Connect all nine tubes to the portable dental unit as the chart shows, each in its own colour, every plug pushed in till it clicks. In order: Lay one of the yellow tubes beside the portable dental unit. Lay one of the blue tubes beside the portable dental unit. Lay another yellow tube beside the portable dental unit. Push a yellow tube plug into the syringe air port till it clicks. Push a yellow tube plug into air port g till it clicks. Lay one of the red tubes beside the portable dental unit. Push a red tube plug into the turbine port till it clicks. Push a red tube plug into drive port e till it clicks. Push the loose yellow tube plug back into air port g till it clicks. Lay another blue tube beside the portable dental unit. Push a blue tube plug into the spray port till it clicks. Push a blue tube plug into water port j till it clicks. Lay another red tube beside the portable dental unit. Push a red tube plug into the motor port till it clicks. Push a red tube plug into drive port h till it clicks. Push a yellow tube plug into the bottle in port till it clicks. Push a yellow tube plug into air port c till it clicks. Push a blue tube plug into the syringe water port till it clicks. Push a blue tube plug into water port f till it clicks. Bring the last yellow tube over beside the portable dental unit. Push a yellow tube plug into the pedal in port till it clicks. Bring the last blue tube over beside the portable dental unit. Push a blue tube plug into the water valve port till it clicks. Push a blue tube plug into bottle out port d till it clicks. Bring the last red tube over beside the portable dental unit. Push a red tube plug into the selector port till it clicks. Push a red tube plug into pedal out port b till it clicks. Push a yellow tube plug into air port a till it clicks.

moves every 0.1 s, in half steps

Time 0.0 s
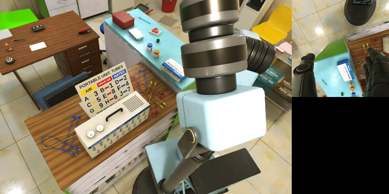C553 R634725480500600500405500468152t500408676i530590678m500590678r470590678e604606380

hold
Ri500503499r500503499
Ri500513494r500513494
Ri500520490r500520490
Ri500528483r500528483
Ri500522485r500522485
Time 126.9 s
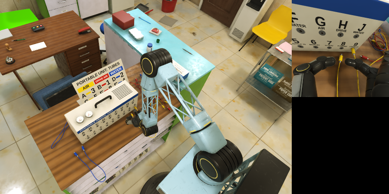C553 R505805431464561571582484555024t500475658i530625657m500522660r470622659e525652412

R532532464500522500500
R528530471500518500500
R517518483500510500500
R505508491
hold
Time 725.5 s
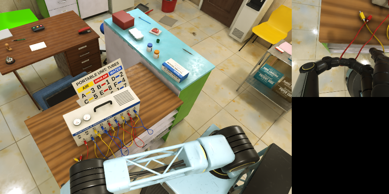C553 R423820304482588545579486560000t500489657i530595676m500506659r470595676e473651281

hold
R500494503
R500488506
R499480510
R499474516e503474500
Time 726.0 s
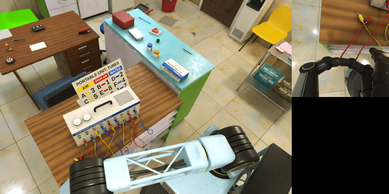C553 R423817305481588545579486560000t500489657i530595676m500506659r470595676e473648282

R499466521e502468507
R499456524e502460513
R498448534
R498444540
R497442544497500497500
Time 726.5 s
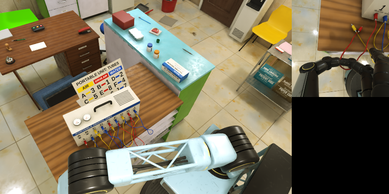C553 R422805313481588544579487560000t500489657i530595676m500506659r470595676e474636285

R497442547
R495442551497502497500
R497444552494502497500
R494446555493502496500
R494448558493502496500
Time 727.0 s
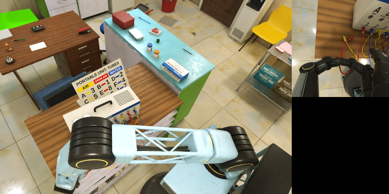C553 R421789326483590541579487560000t500489657i530595676m500506659r470595676e476621302

R494450555493502496500e513452573
R494450550493500496500
R492448545493500496500
R489448540494502497500
R486450531496502499500
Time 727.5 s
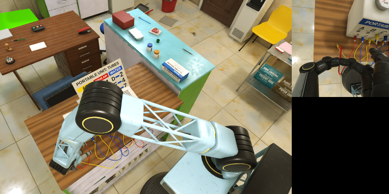C553 R419775340486593535579489560000t500489657i530595676m500506659r470595676e480609321

R482452519496500499500
R479458507
R473466499
R470476491
R466484484
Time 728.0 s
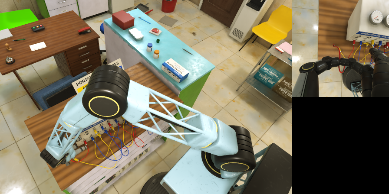C553 R413765341487593534579489560000t500489657i530595676m500506659r470595676e483604329

R463492481
R463500478e489520492
R466504478e488522489
R470506479e490522490
R476508485e490520493
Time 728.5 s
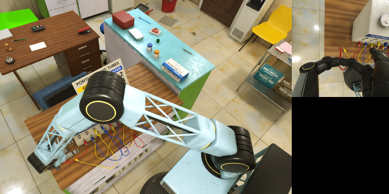C553 R403765335487593534579489560000t500489657i530595676m500506659r470595676e480610328

R480504489e491516495
R487504490499500501500e494510494
R491504492
R496500496
hold
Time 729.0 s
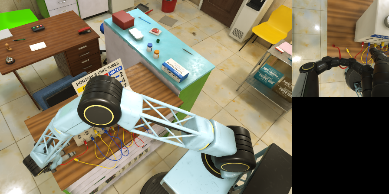C553 R399766333487593533579490560000t500489657i530595676m500506659r470595676e479612327

R500498500
hold
hold
hold
hold
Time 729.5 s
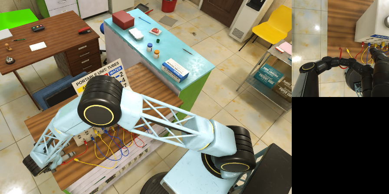C553 R399766333487593533579490560000t500489657i530595676m500506659r470595676e479612327

hold
hold
hold
R503506500
R506516500
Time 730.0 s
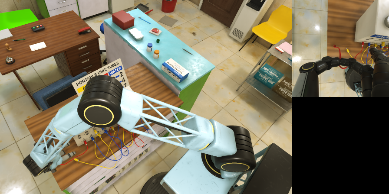C553 R399766333487593533579490560000t500489657i530595676m500506659r470595676e479612327

R508526497
R510532496
R513534493
R515536490503500500500
R518538481
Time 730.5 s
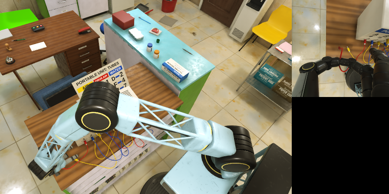C553 R402775331487593534579489560000t500489657i530595676m500506659r470595676e477618324

R521540473503500503500
R523540467504500501500e490520446
R526540464504498501500
R526542461504498501500
R526544464504500501500
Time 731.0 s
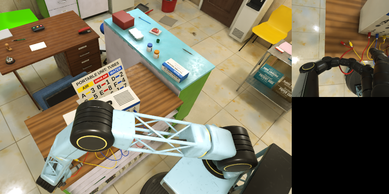C553 R409787322486592537579488560000t500489657i530595676m500506659r470595676e474624311

R526544467506500503500
R526546467
R525548468504498501500
R522548474506498503500
R525552474e500540439
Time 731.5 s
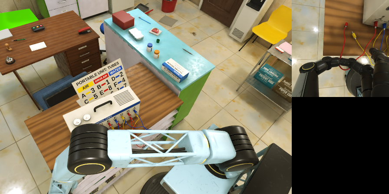C553 R415800314484590540579487560000t500489657i530595676m500506659r470595676e473633297

R525552474503500503500e502542441
R524552476506500503500e502546449
R524550478e502546455
R522548480503500503500e505544452
R521544478503498503500e506540456
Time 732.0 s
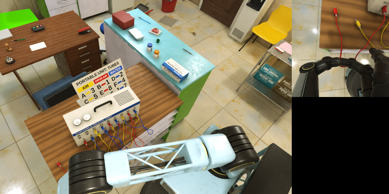C553 R421814307483588543579486560000t500489657i530595676m500506659r470595676e473645284

R515532484504498501500e504532473
R510520493e503522483
R506510497e501512490
R504504499e501502496
R501500499e500500500
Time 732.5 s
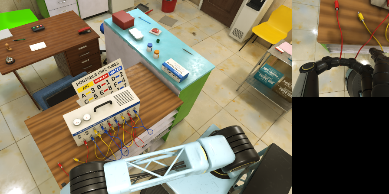C553 R424819305482587545579486560000t500489657i530595676m500506659r470595676e474651279

hold
hold
hold
Rt500511493i500503499m500481487r500503499
Rt500502497i500514493m500495494r500514492
Rt500490502i500517491m500511500r500523486
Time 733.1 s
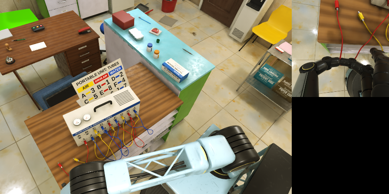C553 R424820305482587545579486560000t500488657i530599674m500506659r470599675e474651279

Rt500487503i500520487m500517501r500520487
Rt500486502i500515489m500517502r500517487
Rt500492500i500512490r500510492
Rt500497499i500508493m500503500
hold
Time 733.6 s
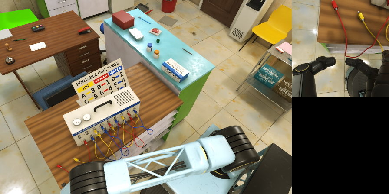C553 R424820305482588545579486560026t500475658i530623658m500524660r470625657e474651279

R500490500
R500470500m500499500
R497454503501500501500
R493450510503498503500
R482460522507492507500
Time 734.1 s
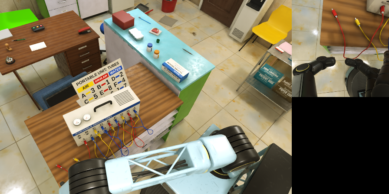C553 R423811306480587546578486561025t500475657i530625657m500523660r470625657e475643279

R465478539513486512500
R454492550517484517500e521532426
R449498556520482519500e524550420
R446498556522480521500e524564426
R445498558524482521500
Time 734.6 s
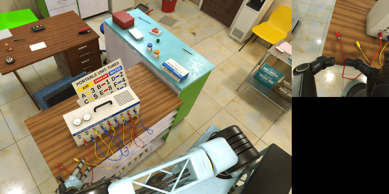C553 R411808319461575553570487570024t500475658i530625657m500523660r470625657e480651263

R445502558523484519500
R447512560520486517500
R456520555513490512500e500570503
R471524542507494507500e496556513
R484518526e495530517
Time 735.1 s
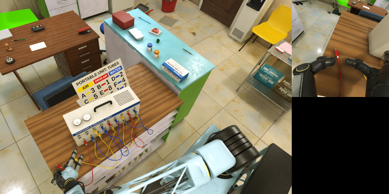C553 R398811334447561559565484575024t500475658i530625657m500523660r470625657e480668262

R490510513e497518509
Re499508504
hold
hold
hold
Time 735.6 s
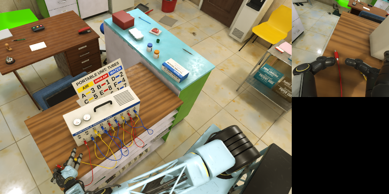C553 R396813336447561559564484575024t500475658i530625657m500523660r470625657e480670264

hold
R497504503499492501500
R494508506499482501500
R492510509500476500500
R490512507500474503500
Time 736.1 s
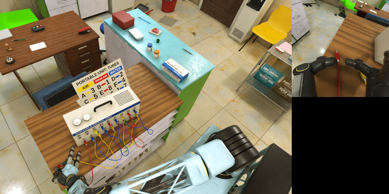C553 R395814337439560551554484583024t500475658i530625657m500523660r470625657e479671266

R490516507500470503500
R489518509501466504500e481514554
R487520507502466507500e485524550
R490520507503468508500
R493520504503476508500
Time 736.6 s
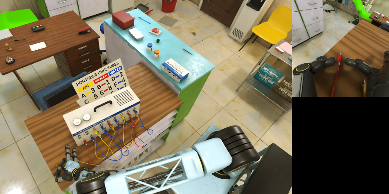C553 R391819339424555534530483594024t500475658i530625657m500523660r470625657e475675278

R496526501501486504500
R500528500
hold
R503514503500498500500t500502501m500497500
R503514503t500504501m500495500
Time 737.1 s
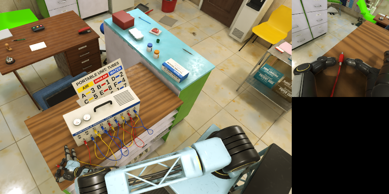C553 R390822338421554529525486596021t500477657i530625657m500521660r470625657e474679282

hold
Rt500504501m500495500
Rm500495500
Rt500504500m500495500
Rt500504500m500495500
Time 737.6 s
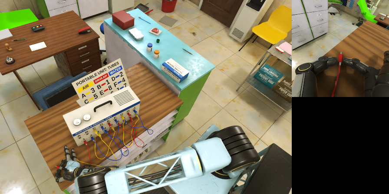C553 R390822338421554529525486596011t500480658i530625657m500514660r470625657e474679283

Rt500505500m500501500
Rt500505500
Rt500505500
Rt500501499m500498499
Rt500506496i500496504m500488494r500497503
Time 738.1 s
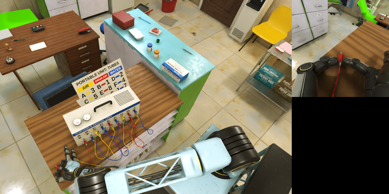C553 R390822338421554529525486596009t500482658i530625657m500515660r470625657e474679282

Rt500512493i500493506m500480489r500493506
Rt500515491i500493506m500478486r500491508
Ri500492506
Rt500516491i500492506m500478486r500492506
Ri500492506r500491507
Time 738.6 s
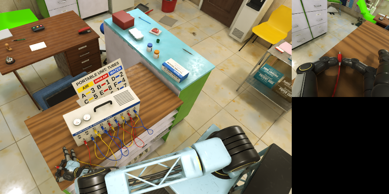C553 R390822338421554530526485595007t500482658i530613666m500513660r470620661e474679282

Ri500492505
R504512504503500500500i500492505m500477485r500492506
Ri500492505
Ri500492505r500492506
R504504504i500493504
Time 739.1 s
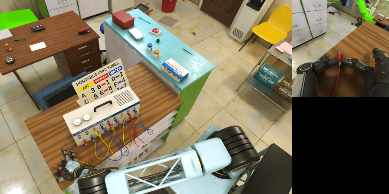C553 R390821338422554530526484595007t500483658i530601674m500513660r470618663e474679281

R504482501
R504450496r500492506e498454484
R504414490t500515491i500498501m500478485r500492505e500422475
R507398490t500512493i500498501m500482489r500492505e501402476
R505392491t500513492m500480487
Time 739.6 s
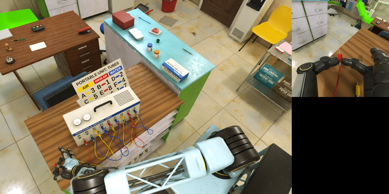C553 R392803336421554530525484595007t500483658i530597676m500513660r470605671e474664277

R508394494500502500500t500515491m500478485r500494503e508396483
R516394498499506499500m500477484e512398484
R531410511499512496500r500496502e515404487
R553446534496524493500r500496502e514430491
R570480551494534492500e511458491
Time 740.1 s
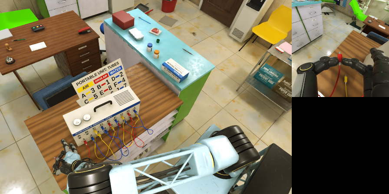C553 R402781341428558538537485592007t500483658i530597676m500513660r470599675e477638274

R576494557496538493500e510480484
R577498558497540494500e509490479
R580500558499540496500r500498500e509498473
R579500559501540496500e509508470
R579498559503540497500r500498501e512514462
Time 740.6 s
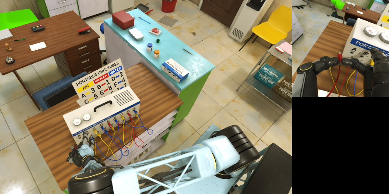C553 R423781357448561559566485574007t500483658i530597676m500513660r470595676e479635270

R577500558504540501500e511528460
R577504558506540503500e511542457
R566524555507536501500
R538556547507524501500
R511574538504512501500
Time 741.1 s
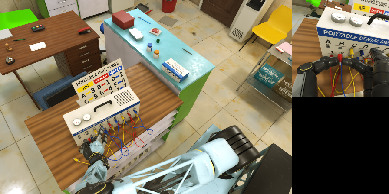C553 R439789371465558574584484552007t500483658i530597676m500513660r470595677e480647264

R492558537
R486530531500502500500e490540519
R492510517e493518507
R497502506m500477485e497504506
Rt500514492i500499500m500479487r500499500
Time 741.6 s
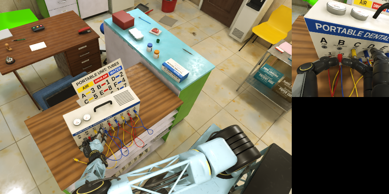C553 R436795376466557575585484550007t500483658i530597676m500513660r470595677e478657267

R499502501t500511494m500483491r500498500
Ri500498500m500483490
Ri500498501r500499500
Ri500498501m500483490
R499500501t500508496m500487493
R494500506500502500500t500509495m500486492
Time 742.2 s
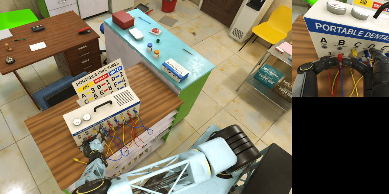C553 R436795376466558575585484550007t500483658i530594677m500513661r470594676e478657268

R493498507t500511494m500484491
R494498506t500512493i500501499m500481489r500500501
R499500504501500501500t500514492m500479487r500500501
R500500503t500515491m500477485
Rt500516490m500475483
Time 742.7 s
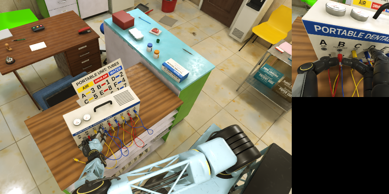C553 R435795377467557575586485549007t500483659i530594676m500513661r470597676e478658268

Rr500498500
hold
R497500503r500498501
R494500506
R495502509
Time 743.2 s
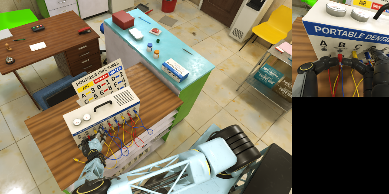C553 R434795378467557576586485549007t500483659i530595676m500513661r470599675e477658268

R495502509
R495500509
R493498507501500499500
R493500507501502499500t500516490m500476484
R492500509500502500500
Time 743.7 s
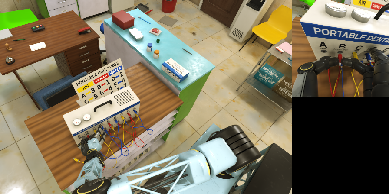C553 R433796379469557576587484547005t500484659i530595676m500512660r470599675e477659268

R493498510501502501500
Rt500517489m500475484
R495498509
hold
hold
R500498503e500502494
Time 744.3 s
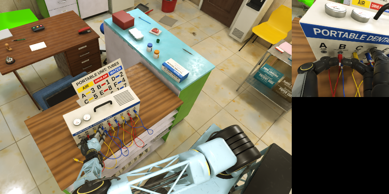C553 R433796379470556577587484546005t500484659i530595676m500512660r470598675e477660268

R504498496e504504490
R507498490e503500489
R508498489e504498490
R507500490t500516490i500499501m500476485
Rt500513492i500497501m500481489r500497501
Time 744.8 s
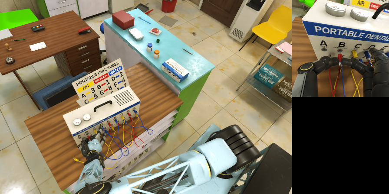C553 R435795377469556577587484546005t500484659i530595676m500512661r470595676e478659266

R503500500t500509495i500496502m500487493
Rt500510494i500499501
Ri500501500
Ri500502499r500501499
R500500500499500499500
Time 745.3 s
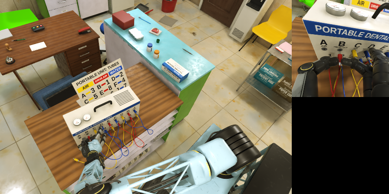C553 R435795377469556577587484546005t500483660i530593677m500512661r470593677e478659266

R500498503493502496500
R500496503486504492500
R499498504483504492500m500485491r500501500
R499498504484502493500i500501500
R500498503490500493500m500487492
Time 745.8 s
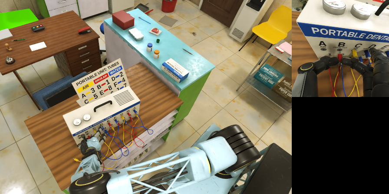C553 R435795377474566571587484546005t500483660i530594677m500512661r470595676e476652272

hold
hold
R500500500497502500500
hold
R501500501500500500500
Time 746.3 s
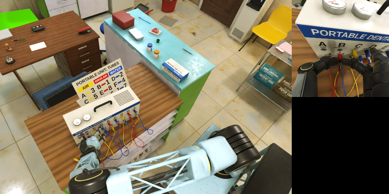C553 R434795377476568569587484546005t500483660i530595677m500512661r470595676e476650273

hold
hold
R499498501503498503500
R497498503506498503500
R499500501504498501500
